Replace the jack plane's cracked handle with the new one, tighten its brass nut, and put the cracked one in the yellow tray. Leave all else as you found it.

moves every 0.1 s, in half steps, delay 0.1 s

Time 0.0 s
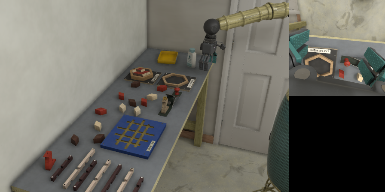C530 R588698663501600500446500416112e706622680

hold
R499496498
R499486498e500486500
R500472500e500472500
R500460500e500462500
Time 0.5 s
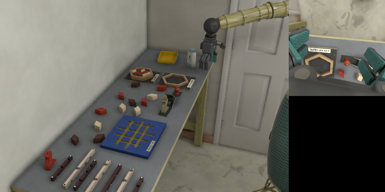C530 R588696663501600500446500416112e706621679

R499452498e502458499
R499450498e501456497
R501456497e502458499
R502460499e500460500
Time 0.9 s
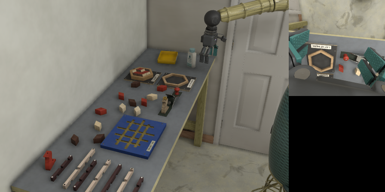C530 R588684663501600500446500416112e706610679

R500460500e500460500
R500458500e500460500
R499458498e500460500
R499460498e500460500
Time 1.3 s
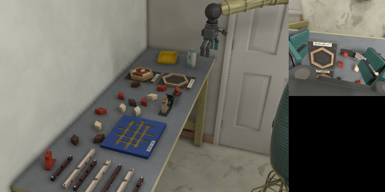C530 R588676663501600500446500416112e706603679

R500462500e500460500
R500462500e500460500
R499460498e500460500
R499460498e500460500
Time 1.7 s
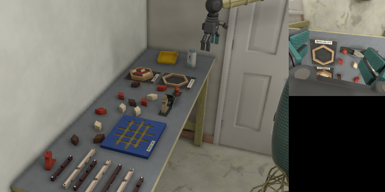C530 R588668663501600500446500416112e706594679

R499464498e498462501
R500472500e499464503
R500484500e499476503
hold
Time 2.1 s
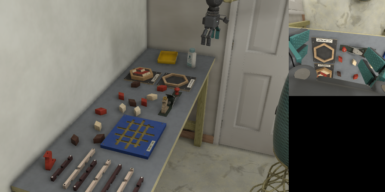C530 R588660663501600500446500416112e706586679

hold
hold
hold
hold
R492498479500498500460
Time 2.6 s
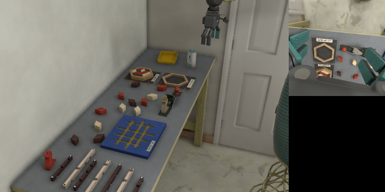C530 R588660663501600500446500416112e706585679

R484500454500498500460
R474502429500496500460e462478483
R467502413500494500460e452476477
R464504405500494500500e446472472
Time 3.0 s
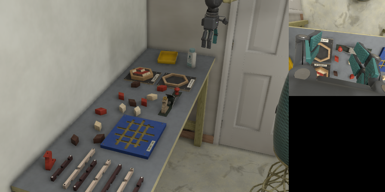C530 R584661652501600500448500414064e698580675

R465504402500494500500e442472469
R465502402498492501500e440472466
R465502402498492501500e441474463
R463504403498494501500e438478462
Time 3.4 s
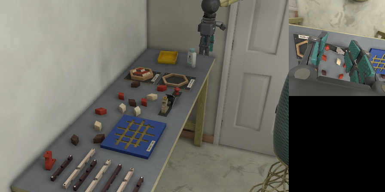C530 R577661633501600500452501412050e688575670

R463504403498494501500e437480461
R465502407500494500500e439480460
R470502413500494500500e443484459
R476502433498496501500e458490469
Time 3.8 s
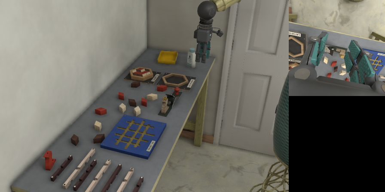C530 R569662612501600501456501410050e674570660

R483502456e474494480
R493500481498498501500
hold
hold
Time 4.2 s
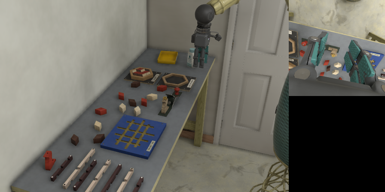C530 R565663602501600500459500409050e667568655

R496500500500508500500
R489500502501516502500
R485498502501522502500
R483498503498526501500
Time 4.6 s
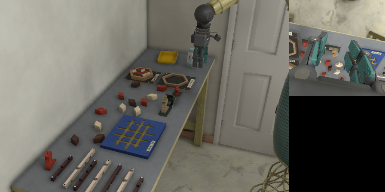C530 R564663602500600500453500412050e667567654

R488500503498522501500
R492500502500514500500e494498494
hold
R497500499500502500500
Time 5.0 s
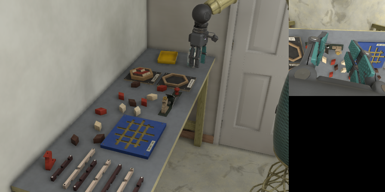C530 R562663603500600500440500420050e665565651

hold
hold
B501500500
B507500499
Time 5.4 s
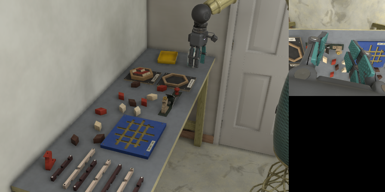C530 R561663603500600500439500421050e665565651

R500500500 B519500498
B533500497
B544500496
B552500495
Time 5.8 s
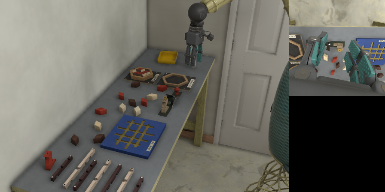C530 R555662608499600500439500421050e659565655

B558500494
B560500494
B559500494
B554500495
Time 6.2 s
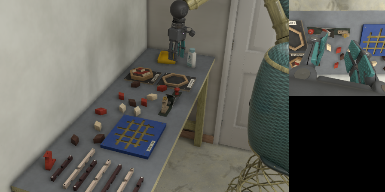C530 R536663623500600500438500422050e640565669

B546500496
B535500497
B522500498
hold
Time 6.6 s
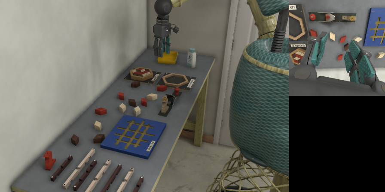C530 R520663636500600500437500422050e625565681

hold
hold
hold
hold
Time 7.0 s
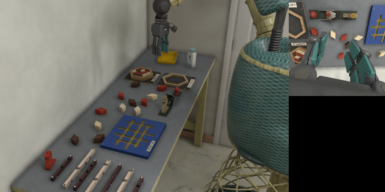C530 R519662637500600500437500423050e624565682

hold
hold
hold
hold
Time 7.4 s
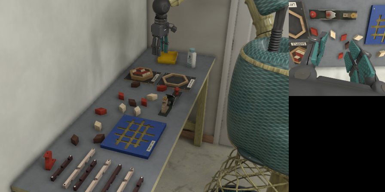C530 R518663637500600500437500423050e624565682

R500512493500506500520
R502524485500516500500
R503538477500524500500
R504548475500530500500
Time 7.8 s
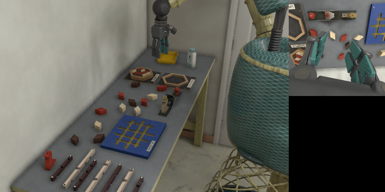C530 R519665636500600500432500426061e622565680

R503552470500532500500e474490469
R505554469500534500500e471490466
R505554469500534500500e469488460
R505554469500534500500e467488457
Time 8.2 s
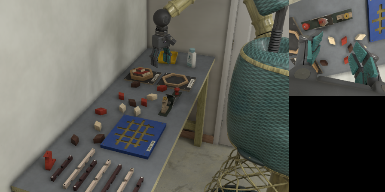C530 R520678629500600500415500448070e615561670

R505556469500534500500
R503554470500534500500
R503552470498532501500
R503548473498530501500e468496458
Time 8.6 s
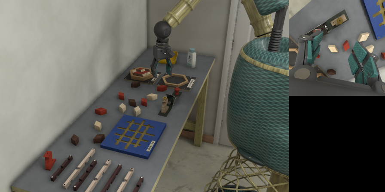C530 R520689623500600500405501469070e609559662

R504538479500524500500e473498467
R503526486500516500500
R502514492500508500500
R501508495500504500500
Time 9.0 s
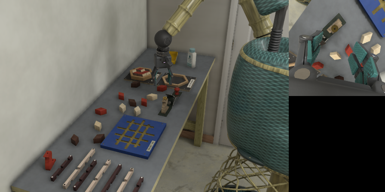C530 R521698618500600500401500487070e603559654

hold
hold
hold
R502508499500508500475
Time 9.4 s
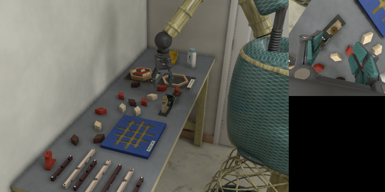C530 R521699618500600500401500488070e602559653

R504518495500516500500
R507526491500522500500
R507530491500528500500
R509532492500530500500e481500465
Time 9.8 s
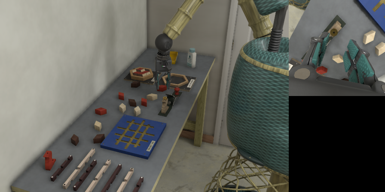C530 R522702617500600500400500499045e600558649

R508534490500528500500e481500467
R508532490500530500500e479500464
R508532493500530500500
R508526493500524500500
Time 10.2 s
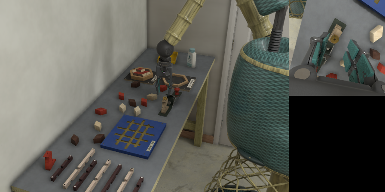C530 R524710615500600500402500522045e595558641

R506520494501516502500
R502512496501510502500
R501504497500506500500
hold
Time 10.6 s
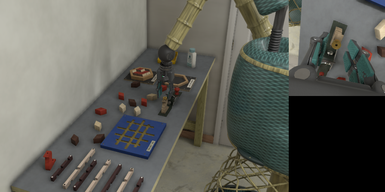C530 R525714614500600501406500535045e592558634

R500500500
hold
hold
R500512500500500500493
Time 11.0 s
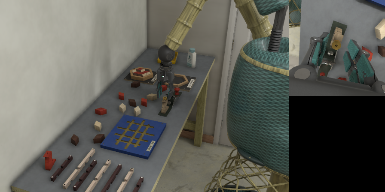C530 R525715614500600500407500536045e592558634

R501520502498500501464
R500516500
R502504499
hold
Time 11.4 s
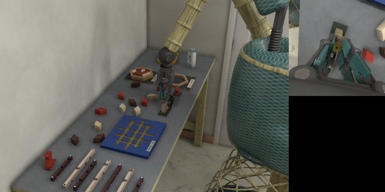C530 R525717614500600499407500536019e590560634

hold
hold
R500512500
R500520500502498499500
R500520500502492499500
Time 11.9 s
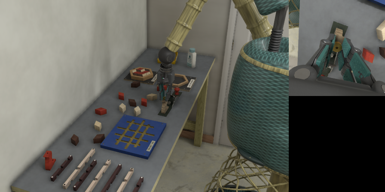C530 R525717614499600500407500536019e590560634

R500520500500484500500e488514514
R501520502500476500500e488516523
R501520502500470500500
R499518503502470499500
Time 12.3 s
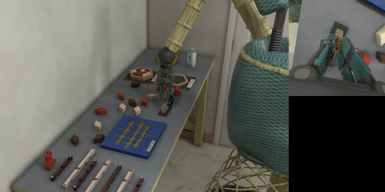C530 R525718614499600500403500523018e590560637

R499518503502470499500
R499516503500470500500
R499516503500472500500
R499516503500472500500e491514524
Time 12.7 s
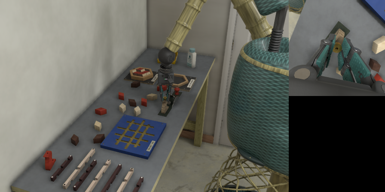C530 R525718614500600500400500502018e590562642

R499514503500466500500e491516531
R499514503500440500500e493524551
R499512503502414499500e495536573
R499510503502400499500e496542584
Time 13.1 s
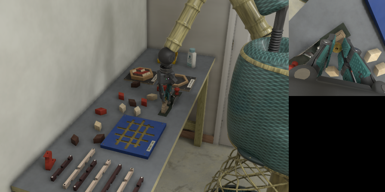C530 R525718614500600500410500457018e590567654

R499508503500398500500e495546586
R499506503500398500500e497550585
R500504504500398500500
R500502504500396500500e500554574
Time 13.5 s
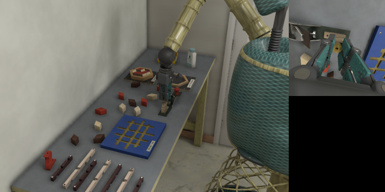C530 R525718614500600500457500410018e590574668

R499502503500396500500e499556573
R499500503500398500500e499554566
R499498503501398502500e501552557
R499498503501398502500
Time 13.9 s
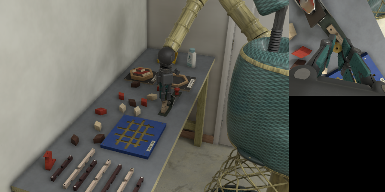C530 R525718614500600500532500405018e590585682

R502498503501398502500e503548547
R502498503503398501500e500548544
R501498502503398501500
R501498502500398500500e500544535
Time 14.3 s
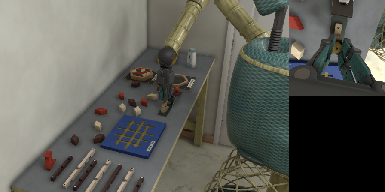C530 R525718614500600500593500464018e590598694

R501498502501398502500e502542534
R499498503501398502500e501542530
R501498502501398502500
R501498502501398502500e501536525
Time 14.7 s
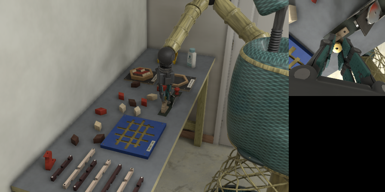C530 R525718614500600500595500530018e590605700

R501498502501398502500e501538525
R501498502501398502500e502536522
R501498502501398502500
R501498502501398502500e501532518
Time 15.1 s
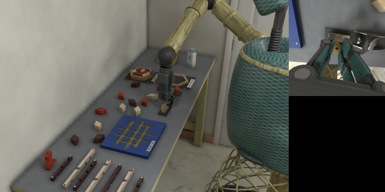C530 R525718614500600500547500588018e590613704

R501498502503398501500
R502498503502398499500e499530514
R502498503502400499500
R501498502503406501500e501524513
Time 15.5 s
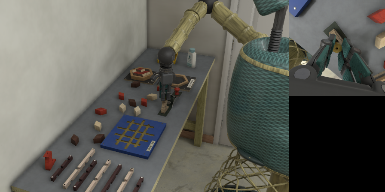C530 R525718614500600499471501596018e589620708

R501498502503420501500
R501498502500454500500
R501498502500484500500
hold
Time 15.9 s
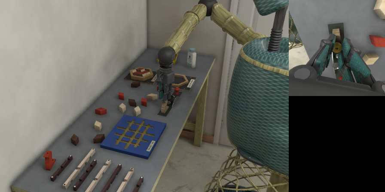C530 R525718614500600499430501572018e589624710

hold
R500500500500500500500
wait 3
R501498502500534500520
R501498502500568500500e502480492
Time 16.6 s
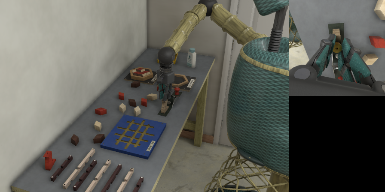C530 R525718614500600499430501571018e589624710

R500498500500588500500e501478490
R499500498500598500500
R500500500500600500500e501470486
R499498498500602500500
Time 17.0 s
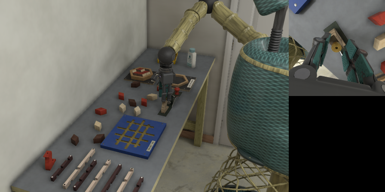C530 R525718614500600500485500599038e590618707

R500498500498602501500e502470485
R500498500498602501500e503472486
R502500499500602500500
R499498498500602500500e500464477
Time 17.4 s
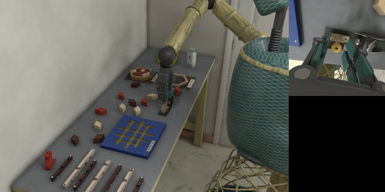C530 R525717614500600500558500581038e590611704

R501498497500602500500
R500498500498604501500e503464477
R500498500497604499500
R499500498499604498500e499460470
